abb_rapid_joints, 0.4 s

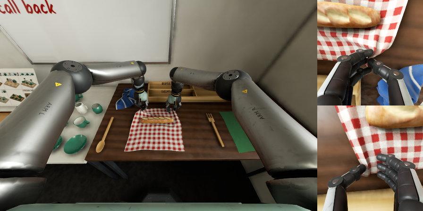R joints 94 5 -122 50 -65 25 48, 675 -104 17, 0 4 -100, -1 100 4, 23, tips 0 -18 142, 23 23 145, 0 23 145, -23 23 145. L joints 99 9 -121 58 -69 23 51, 662 119 54, 0 0 -100, 0 100 0, 0, tips 0 3 142, 23 -2 143, 0 -12 147, -23 -2 143. Torso joints 686. Base. Head 0 46. Camera 137 0 614, 69 0 -72, 0 -100 0
T_ROB_R: MoveAbsJ [94.3,5.2,-122.0,49.8,-65.4,24.7,48.3], vmax, fine, tool0;
T_ROB_R: g_MoveTo 23.0;
T_ROB_R: Set_thumb [0.0,-18.2,141.7];
T_ROB_R: Set_index [23.0,22.7,145.3];
T_ROB_R: Set_middle [0.0,22.6,145.1];
T_ROB_R: Set_ring [-23.0,22.7,145.1];
T_ROB_L: MoveAbsJ [99.2,8.6,-120.8,57.9,-69.1,22.8,51.2], vmax, fine, tool0;
T_ROB_L: g_MoveTo 0.0;
T_ROB_L: Set_thumb [0.0,3.3,142.0];
T_ROB_L: Set_index [23.0,-1.9,143.4];
T_ROB_L: Set_middle [0.0,-12.5,147.3];
T_ROB_L: Set_ring [-23.0,-1.6,143.2];
Set_torso [686.0];
Set_base [0.0,0.0,0.0];
Set_head [0.0,45.8];

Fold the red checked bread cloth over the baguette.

T_ROB_R: MoveAbsJ [94.3,4.9,-122.1,49.4,-65.4,24.8,48.2], vmax, fine, tool0;
T_ROB_R: g_MoveTo 13.8;
T_ROB_R: Set_thumb [0.0,-11.9,140.7];
T_ROB_R: Set_index [23.0,17.6,145.3];
T_ROB_R: Set_middle [0.0,17.6,145.2];
T_ROB_R: Set_ring [-23.0,17.7,145.1];
T_ROB_L: MoveAbsJ [99.0,8.1,-120.8,57.4,-69.1,22.9,51.2], vmax, fine, tool0;
T_ROB_L: Set_thumb [0.0,-5.3,137.5];
T_ROB_L: Set_index [23.0,-1.2,143.1];
T_ROB_L: Set_middle [0.0,-0.9,143.1];
T_ROB_L: Set_ring [-23.0,-1.4,143.3];
Set_base [0.0,0.1,0.0];
